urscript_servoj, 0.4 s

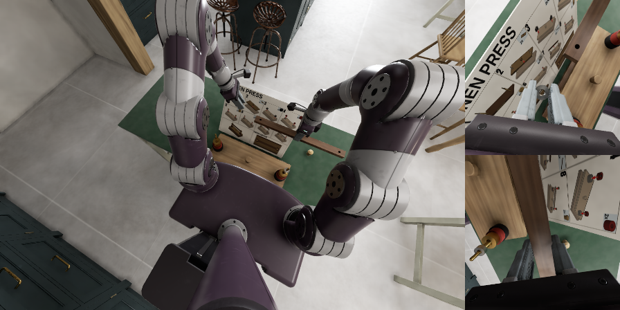R joints -16 30 8 109 0 33 106, 428 -87 239, 0 0 -100, 100 0 0, 31. L joints 19 25 16 108 47 41 53, 446 210 266, 17 -45 -88, -94 -35 0, 22. Torso joints 810. Base. Camera -7 26 860, 32 16 -93, 45 -89 0
servoj([-0.2722, 0.5306, 0.1463, 1.8989, -0.0064, 0.5690, 1.8451]) # right
rq_move(170) # right
servoj([0.3325, 0.4321, 0.2731, 1.8866, 0.8140, 0.7129, 0.9191]) # left
rq_move(194) # left
set_torso([0.810])
set_base([0.000, 0.000, 0.0000])

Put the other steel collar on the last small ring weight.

servoj([-0.2729, 0.5285, 0.1465, 1.9008, -0.0071, 0.5681, 1.8464]) # right
rq_move(255) # right
servoj([0.4022, 0.3542, 0.3221, 1.9847, 0.8421, 0.6912, 0.8031]) # left
rq_move(253) # left
